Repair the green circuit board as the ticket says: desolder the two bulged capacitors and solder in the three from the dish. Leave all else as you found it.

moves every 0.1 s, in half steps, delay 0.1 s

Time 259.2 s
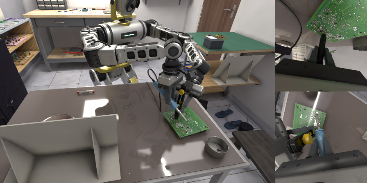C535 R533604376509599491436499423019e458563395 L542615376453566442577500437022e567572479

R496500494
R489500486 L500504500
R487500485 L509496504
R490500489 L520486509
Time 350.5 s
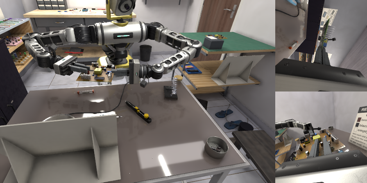C535 R444585408597508476476500403014e346578478 L468591414400500490500400500001e577577465

R495476502
R495472502
R496474500498500504500
R500482500486494520500
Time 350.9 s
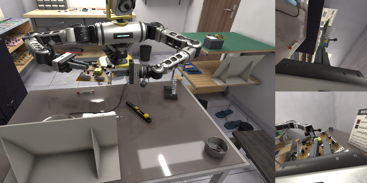C535 R443581408597508476476500403014e346577478 L468591414400500490500400500001e577577465

R502492501471488537500e498480475
R503498499465486546500e499480469
R503498499467484546500
R503498499467482546500
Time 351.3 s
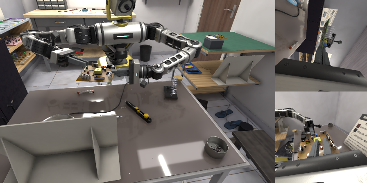C535 R443579408594528480486478404014e346573474 L468591414400500490500400500001e577577465

R501498498468480545500
R501498498471478544500
R500496500471476544500
R498496499472472545500
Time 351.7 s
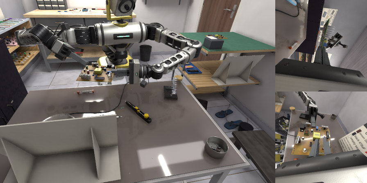C535 R443578408582555484512455411014e347569463 L468591414400500490500400500001e577577465

R498496499475468544500
R500496500478466543500
R499496502480464542500e533468438
R499498502483462541500
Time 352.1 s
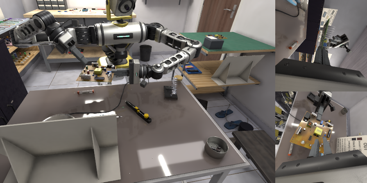C535 R443577407563577488548449428014e352565449 L468591414400500490500400500001e577577465

R499500502485462542500
R501504503488460541500
R501504503490458540503
R500506504495456540500
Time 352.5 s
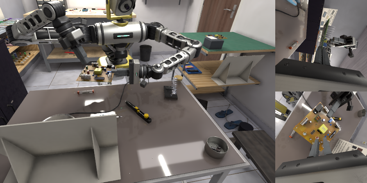C535 R443577408539592494580463453014e361557435 L468591414400500490500400500001e577577465

R501508503497456539500
R503508504497456539500e554468459
R503506504498458537500
R501502503498474523500
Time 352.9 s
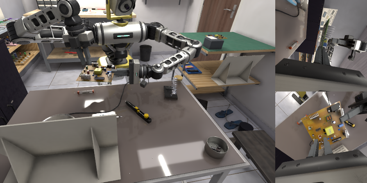C535 R443579408511599500598490485017e372551425 L468591414400500490500400500001e577577465

hold
hold
hold
R500522500
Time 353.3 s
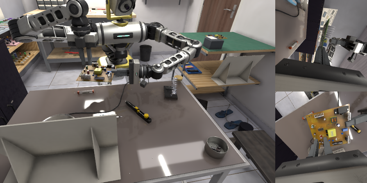C535 R443579409500600500600500496017e376549422 L468591414400500490500400500001e577577465

R498540499501498498500
R498540499
R501532498
R502518501
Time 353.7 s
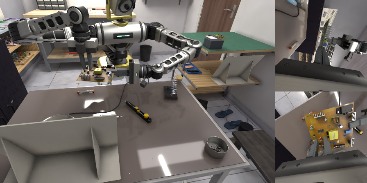C535 R443585409501600500600499497017e375552422 L468591414400500490500400500001e577577465

hold
hold
R500498500500502500483
hold
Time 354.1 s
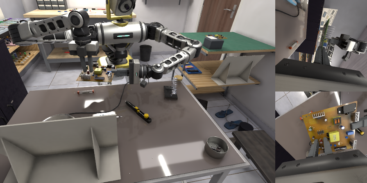C535 R443588409501600500600499497017e375553422 L468591414400500490500400500001e577577465

R500500500
hold
hold
R500496500
R500490500
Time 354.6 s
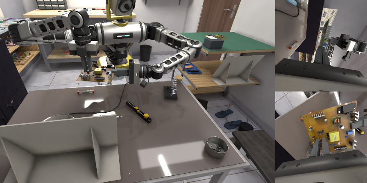C535 R443588409501600500600499497008e375553422 L468591414400500490500400500001e577577465

R500488500
R500486500
R500470500
R505458498
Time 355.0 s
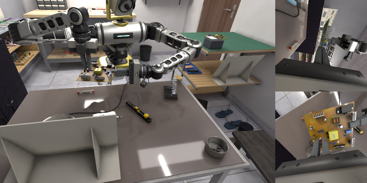C535 R443584409501600500600499496008e375552422 L468591414400500490500400500001e577577465

R523466489
R541484479e538478480
R552496474e543470483
R554500474e545472484
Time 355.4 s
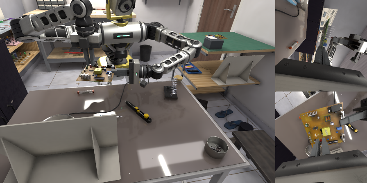C535 R449578405501600500600499497008e381548419 L468591414400500490500400500001e577577465

R548506478e541486484
R536514484e528498487
R519526491
R506532496
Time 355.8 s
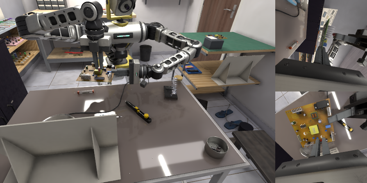C535 R458581401501600500600499497008e390544416 L468591414400500490500400500001e577577465

R500524500
hold
hold
hold
R500504500498498499500
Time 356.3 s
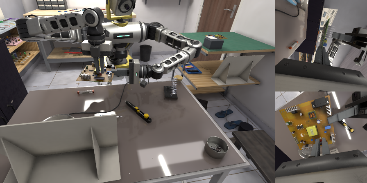C535 R459585401501600500600499496008e389546415 L468591414400500490500400500001e577577465

R500510500
R500512500
R500512500
R500512500
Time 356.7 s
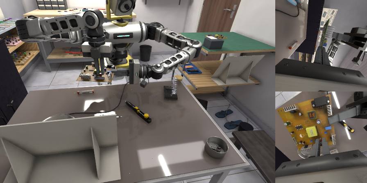C535 R459587401501600499600499497008e389547415 L468591414400500490500400500001e577577465

R500510500
hold
hold
R500502500
hold
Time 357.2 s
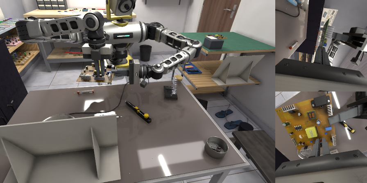C535 R459588401501600499600499497008e389548415 L468591414401500490500400500001e577577465

hold
R500500500
R500496500499500502510
R500496500499500502506
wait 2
